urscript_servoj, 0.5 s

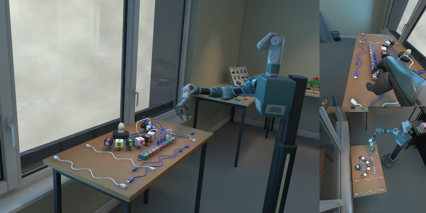R joints 49 52 -49 93 98 -65 -7, 529 -132 164, -31 35 -88, 75 66 0, 17, tips 15 25 125, 15 69 125, 7 43 74, -10 40 66, -21 39 59. Torso joints 733. Base. Camera 513 1655 714, 10 -96 -26, -99 -12 7
servoj([0.8476, 0.9063, -0.8468, 1.6298, 1.7140, -1.1314, -0.1151])
rq_move(211)
set_thumb([0.015, 0.025, 0.125])
set_index([0.015, 0.069, 0.125])
set_middle([0.007, 0.043, 0.074])
set_ring([-0.010, 0.040, 0.066])
set_little([-0.021, 0.039, 0.059])
set_torso([0.733])
set_base([0.000, 0.000, 0.0000])

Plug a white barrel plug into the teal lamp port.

servoj([0.5002, 1.0180, -0.7459, 1.5180, 2.0415, -0.9778, -0.3415])
rq_move(210)
set_thumb([0.015, 0.025, 0.124])
set_ring([-0.010, 0.041, 0.066])
set_base([0.000, 0.000, 0.0002])
